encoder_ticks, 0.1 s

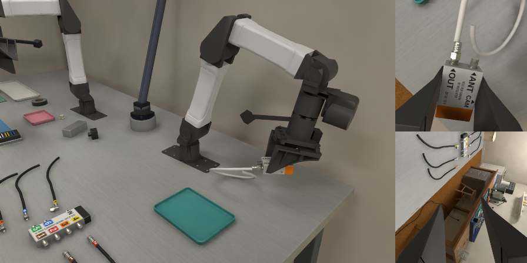R joints -14 -1 90 81 27 -7, 331 -216 268, 29 84 -46, -14 51 85, 51. L joints -95 18 91 79 82 33, 83 586 101, 15 -13 -98, -79 -62 -4, 44. Camera 690 890 495, -68 -60 -42, -66 75 0
1886,2039,3076,2975,2361,1967,51,969,2258,3079,2951,2981,2418,44

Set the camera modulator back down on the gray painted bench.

1886,2039,3076,2975,2361,1967,51,996,2307,3084,2914,2976,2442,34
